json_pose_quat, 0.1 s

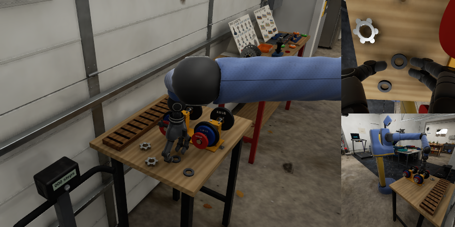R 356 -822 25, 0 0 -100, -94 -33 0, 52, tips 0 -38 162, 15 37 163, -15 37 163. Base. Camera 985 -23 831, -52 -69 -50, -80 60 1
{"arm": {"position": [0.356, -0.822, 0.025], "rotation": [0.000, 0.816, -0.579, 0.003], "gripper": 0.052, "thumb": [0.000, -0.038, 0.162], "index": [0.015, 0.037, 0.163], "middle": [-0.015, 0.037, 0.163]}, "base": [0.000, 0.000, 0.000]}

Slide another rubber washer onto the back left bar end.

{"arm": {"position": [0.355, -0.823, 0.010]}}
